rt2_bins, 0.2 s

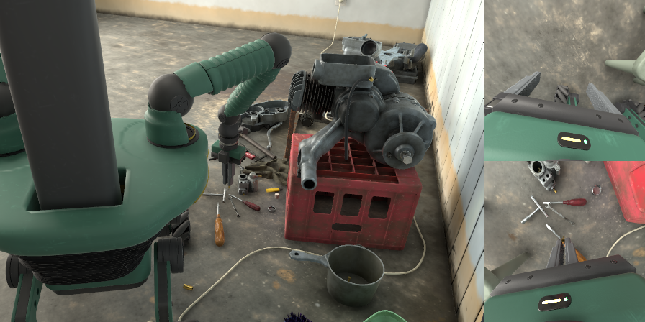R 342 -381 158, 1 -1 -100, -57 -82 0, 7. L 389 224 260, 0 0 -100, 0 -100 0, 110. Base. Camera -936 -197 1036, 84 -15 -52, -16 -99 3

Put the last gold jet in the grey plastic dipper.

0 89 137 132 127 129 108 255 128 128 128 128 128 128 0 128 128 128
